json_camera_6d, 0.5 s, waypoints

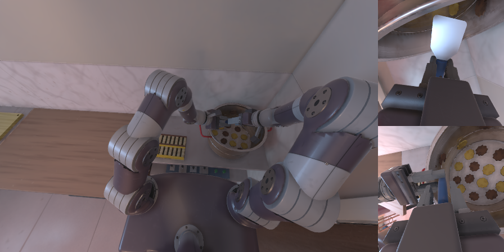R 223 -20 667, -45 6 89, 89 10 44, 38. L 203 -20 710, 89 11 44, 8 -99 10, 21. Base. Camera 1613, 0 -55 -83
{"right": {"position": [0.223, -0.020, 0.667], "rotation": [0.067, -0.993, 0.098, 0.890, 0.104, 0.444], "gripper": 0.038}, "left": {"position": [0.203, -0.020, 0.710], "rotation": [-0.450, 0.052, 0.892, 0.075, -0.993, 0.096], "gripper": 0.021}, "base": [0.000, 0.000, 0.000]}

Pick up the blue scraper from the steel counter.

{"right": {"position": [0.215, -0.019, 0.683], "rotation": [0.065, -0.992, 0.107, 0.893, 0.106, 0.437], "gripper": 0.038}, "left": {"position": [0.203, -0.020, 0.710], "rotation": [-0.449, 0.052, 0.892, 0.076, -0.992, 0.096], "gripper": 0.000}, "base": [0.000, 0.000, 0.000]}
